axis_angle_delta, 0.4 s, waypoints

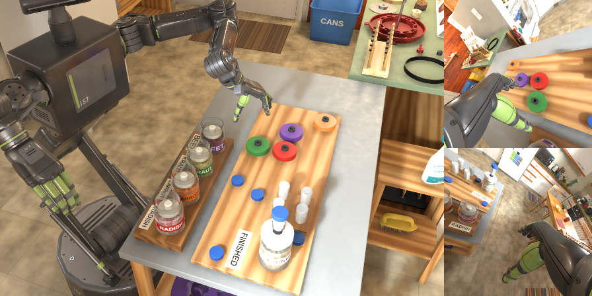R 359 -351 281, 0 0 -100, 100 0 0, 96, tips 15 -12 123, 21 106 124, 4 106 125, -13 107 122, -28 104 102. L 500 254 162, 0 0 -100, -57 -82 0, 94, tips 15 8 124, 21 -100 126, 4 -102 125, -12 -102 122, -28 -102 104. Base. Camera 1018 -668 991, -42 61 -68, 83 56 0

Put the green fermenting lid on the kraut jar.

right position: 0.0 0.0 0.1
left position: 2.5 1.9 -5.4; rotation: 0.01 0.00 1.00 21.9; thumb: 0.0 0.0 0.1; index: 0.0 -0.2 0.0; middle: 0.0 0.0 0.0; ring: 0.0 0.0 0.0; little: 0.0 0.0 0.0
base: 0.0 0.0 0.0
